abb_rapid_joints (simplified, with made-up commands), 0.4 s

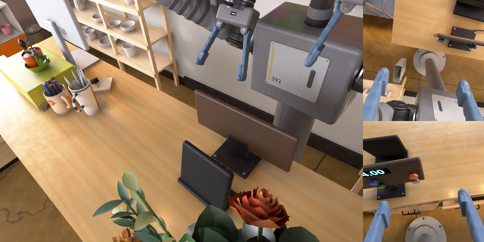R joints 133 38 -69 138 -110 124 -123, 314 -114 1268, 57 4 -82, 7 -100 0, 124. L joints 151 40 -96 99 -97 150 -169, 310 185 1386, 0 -1 -100, 8 -100 1, 124. Camera 759 271 1689, -41 -56 -72, -71 69 -13
T_ROB_R: MoveAbsJ [132.8,38.2,-69.2,137.7,-110.3,124.3,-123.4], v10, fine, tool0;
T_ROB_R: g_MoveTo 124.0;
T_ROB_L: MoveAbsJ [151.4,40.2,-95.7,99.1,-97.1,149.8,-168.5], v10, fine, tool0;
T_ROB_L: g_MoveTo 124.0;

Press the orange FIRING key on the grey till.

Stop;
